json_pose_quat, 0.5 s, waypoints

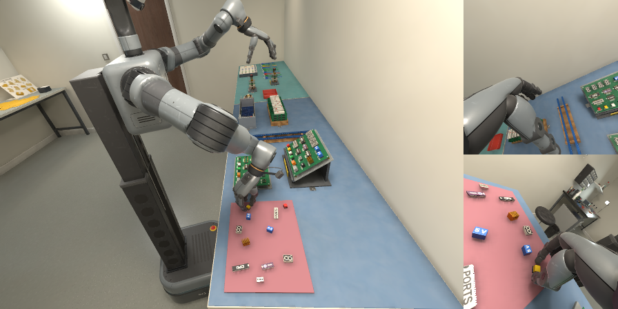R 331 -312 877, 0 0 -100, -96 -28 0, 7, tips 17 30 124, 25 64 125, 6 44 75, -13 40 67. L 551 95 1322, 0 0 -100, -100 0 0, 96, tips 17 13 122, 29 -106 123, 6 -107 125, -18 -107 121. Base. Camera 221 -877 1509, 11 82 -56, 97 -22 -12
{"right": {"position": [0.331, -0.312, 0.877], "rotation": [0.001, -0.800, 0.600, 0.001], "gripper": 0.007, "thumb": [0.017, 0.030, 0.124], "index": [0.025, 0.064, 0.125], "middle": [0.006, 0.044, 0.075], "ring": [-0.013, 0.040, 0.067]}, "left": {"position": [0.551, 0.095, 1.322], "rotation": [0.000, 0.707, -0.707, 0.000], "gripper": 0.096, "thumb": [0.017, 0.013, 0.122], "index": [0.029, -0.106, 0.123], "middle": [0.006, -0.107, 0.125], "ring": [-0.018, -0.107, 0.121]}, "base": [0.000, 0.000, 0.000]}

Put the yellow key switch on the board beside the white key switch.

{"right": {"position": [0.331, -0.311, 0.874], "gripper": 0.000, "thumb": [0.017, 0.039, 0.123], "index": [0.025, 0.057, 0.125], "middle": [0.006, 0.044, 0.074], "ring": [-0.013, 0.040, 0.066]}}
